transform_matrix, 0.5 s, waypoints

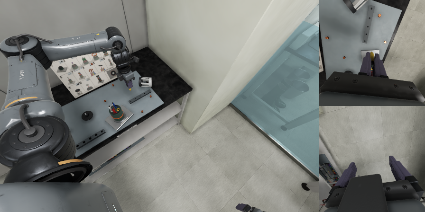R 455 -300 837, 0 0 -100, 0 -100 0, 94. L 344 570 1018, 1 1 -100, 7 -100 -1, 12. Base. Head 55 59. Camera 199 55 1623, 29 42 -86, 82 -58 0
right matrix: 1.000 0.000 0.000 0.455 0.000 -1.000 0.001 -0.300 0.000 -0.001 -1.000 0.837; gripper: 0.094
left matrix: 0.997 0.074 0.010 0.344 0.074 -0.997 0.006 0.570 0.010 -0.005 -1.000 1.018; gripper: 0.012
base: 0.000 0.000 0.000
head: 0.954 1.037

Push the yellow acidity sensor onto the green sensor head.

right matrix: 1.000 0.000 0.000 0.454 0.000 -1.000 0.001 -0.300 0.000 -0.001 -1.000 0.838
left matrix: 0.960 -0.281 0.008 0.253 -0.281 -0.960 0.000 0.542 0.008 -0.002 -1.000 1.038; gripper: 0.000
base: 0.000 0.000 -0.001
